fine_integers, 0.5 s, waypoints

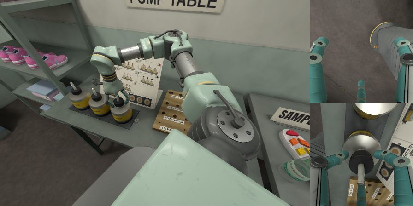R 491 -254 118, 0 0 -100, 2 -100 0, 60, tips 0 -38 147, 33 19 147, -33 19 147. L 301 383 188, 0 0 -100, 33 -95 0, 142, tips 0 82 147, 71 -41 147, -71 -41 147. Base. Head -50 48. Camera 76 -60 566, 43 -52 -74, -77 -64 0
49082,-25443,11776,31394,243,12,6040,0,-3833,14680,3315,1911,14687,-3289,1904,14675,30114,38348,18839,-30983,-5194,49,14210,0,8201,14657,7110,-4105,14652,-7109,-4104,14653,0,0,0,-8770,8361

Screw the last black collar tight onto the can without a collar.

49095,-25519,11744,25253,18646,17,6067,0,-3865,14705,3248,1884,14680,-3275,1904,14682,30105,38350,18841,-30983,-5196,42,14210,0,8202,14656,7110,-4105,14652,-7109,-4104,14653,8,9,1,-8768,8361
